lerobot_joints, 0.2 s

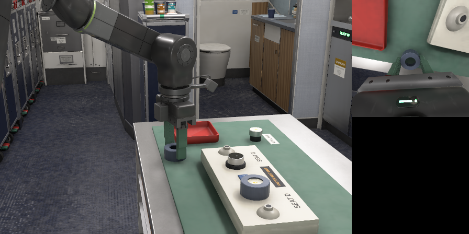R joints -47 32 84 0 64 -166, 441 313 27, 0 0 -100, 54 -84 0, 49. Torso joints 366. Camera 547 -599 416, -11 94 -32, 99 11 -1
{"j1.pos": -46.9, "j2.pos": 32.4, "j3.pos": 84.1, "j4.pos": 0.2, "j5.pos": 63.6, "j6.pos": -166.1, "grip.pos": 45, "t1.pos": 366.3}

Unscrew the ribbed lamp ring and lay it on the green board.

{"j1.pos": -46.9, "j2.pos": 32.3, "j3.pos": 84.2, "j4.pos": 0.2, "j5.pos": 63.4, "j6.pos": -166.1, "grip.pos": 59, "t1.pos": 366.3}
